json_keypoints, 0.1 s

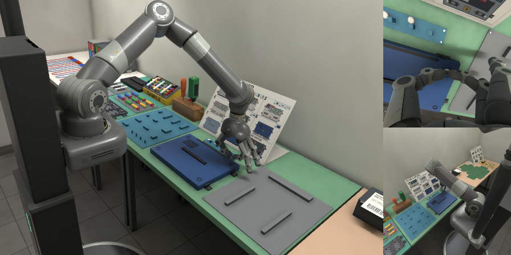R 574 -166 50, 1 0 -100, 28 -96 0, 6, tips 0 -16 158, 30 101 174, 0 13 160, -30 95 176. Base. Camera -224 -868 737, 56 68 -47, 79 -61 5
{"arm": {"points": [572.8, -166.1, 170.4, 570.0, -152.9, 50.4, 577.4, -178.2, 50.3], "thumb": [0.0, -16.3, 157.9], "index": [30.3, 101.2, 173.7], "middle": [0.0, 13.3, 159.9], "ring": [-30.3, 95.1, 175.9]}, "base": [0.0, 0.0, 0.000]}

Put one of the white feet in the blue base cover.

{"arm": {"points": [564.2, -174.8, 162.2, 561.9, -165.0, 42.3, 567.6, -184.1, 42.2], "thumb": [0.0, -11.5, 154.9], "index": [30.3, 99.2, 174.6], "middle": [0.0, 6.5, 156.6], "ring": [-30.3, 95.1, 175.8]}}
